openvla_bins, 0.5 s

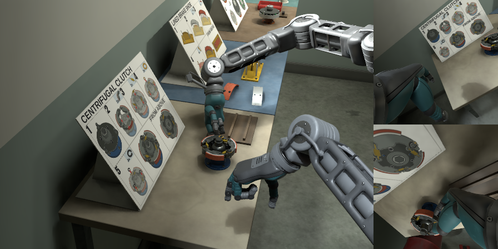R 87 27 1305, 10 64 -76, -1 77 64, 13, tips 15 25 124, 15 64 125, 6 43 74, -10 41 66. L 139 165 926, 0 84 54, 97 13 -20, 56, tips 15 2 124, 15 -95 126, 6 -44 74, -10 -40 66. Base. Camera 802, 1 -84 -55

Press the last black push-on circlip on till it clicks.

129 96 133 158 100 159 174 128 103 128 127 162 129 128 128 128 128 128 128 128 128 128 128 128 128 149 128 128 128 128 128 128 128 128 128 128 128 128 128 128 128
